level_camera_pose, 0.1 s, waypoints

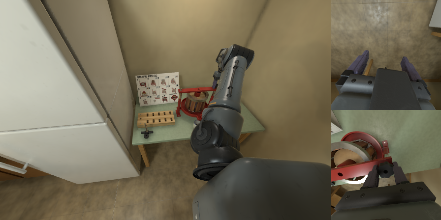R 411 504 747, 0 100 -2, 100 1 8, 41. L -202 758 -225, 0 100 0, 8 0 100, 94. Base. Head -85 46. Camera 1531, 0 72 69, 100 0 0
R603626437500600498600501508041 L449690194500600500508500600094 B500500500 E500500

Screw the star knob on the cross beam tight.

R603626438501600499596499470035 B500499500 E501500
